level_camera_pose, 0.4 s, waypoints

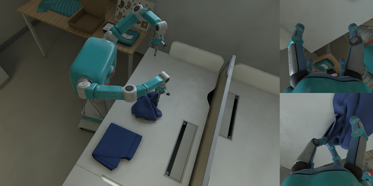R 246 1253 822, 0 100 0, -98 0 22, 0, tips 0 -4 124, 75 0 121, 0 5 121, -81 0 120. L 211 1050 1126, 0 100 0, -24 0 -97, 126, tips 0 73 123, 73 0 123, 0 -73 123, -73 0 123. Base. Camera 1392, 6 84 55, 100 -7 0
R561813456500600500402500522000t500500500i500500500m500500500r500500500 L553762532500600500476500403126t500500500i500500500m500500500r500500500 B500500500

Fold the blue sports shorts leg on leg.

R561806456503600502405502531000t500532470m500463461r496500497
